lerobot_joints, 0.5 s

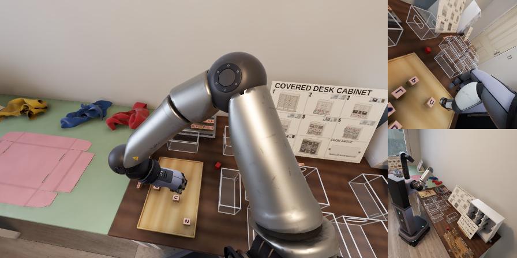R joints 127 5 49 113 131 85 13, 330 -40 108, -1 -3 -100, -44 -90 3, 17, tips 13 19 104, 13 60 105, 6 37 62, -8 34 56. Torso joints 702. Base. Head -20 49. Camera 124 -27 612, 62 -22 -76, -34 -94 0
{"j1.pos": 127.2, "j2.pos": 4.7, "j3.pos": 49.1, "j4.pos": 112.7, "j5.pos": 130.7, "j6.pos": 84.9, "j7.pos": 13.2, "grip.pos": 21, "thumb_x.pos": 12.8, "thumb_y.pos": 18.9, "thumb_z.pos": 104.1, "index_x.pos": 12.6, "index_y.pos": 60.1, "index_z.pos": 105.4, "middle_x.pos": 5.7, "middle_y.pos": 36.6, "middle_z.pos": 62.4, "ring_x.pos": -8.5, "ring_y.pos": 33.8, "ring_z.pos": 55.6, "t1.pos": 702.0, "forward.pos": 0.0, "left.pos": 0.0, "turn_left.pos": 0.0, "pan.pos": -20.0, "tilt.pos": 49.0}

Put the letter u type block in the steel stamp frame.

{"j1.pos": 120.0, "j2.pos": 0.9, "j3.pos": 45.8, "j4.pos": 110.5, "j5.pos": 128.8, "j6.pos": 78.9, "j7.pos": 17.7, "grip.pos": 21, "thumb_x.pos": 13.0, "thumb_y.pos": 19.5, "thumb_z.pos": 104.1, "index_x.pos": 12.5, "index_y.pos": 59.1, "index_z.pos": 105.4, "middle_x.pos": 5.6, "middle_y.pos": 36.7, "middle_z.pos": 62.6, "ring_x.pos": -8.5, "ring_y.pos": 33.8, "ring_z.pos": 55.3, "t1.pos": 702.0, "forward.pos": 0.0, "left.pos": 0.1, "turn_left.pos": 0.0, "pan.pos": -19.8, "tilt.pos": 49.0}
